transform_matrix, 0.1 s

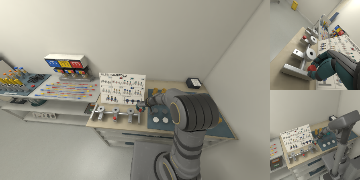R 393 167 927, 0 0 -100, 33 94 0, 18, tips 13 24 104, 18 54 105, 3 56 105. Base. Camera 19 168 1549, 68 8 -73, 11 -99 0
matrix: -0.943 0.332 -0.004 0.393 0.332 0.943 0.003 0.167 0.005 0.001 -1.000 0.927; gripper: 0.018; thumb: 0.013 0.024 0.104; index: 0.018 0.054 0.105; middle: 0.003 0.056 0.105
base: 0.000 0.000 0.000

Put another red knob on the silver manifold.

matrix: -0.990 0.138 -0.005 0.356 0.138 0.990 0.005 0.221 0.005 0.004 -1.000 0.932; gripper: 0.004; thumb: 0.014 0.030 0.103; index: 0.018 0.050 0.105; middle: 0.003 0.055 0.104
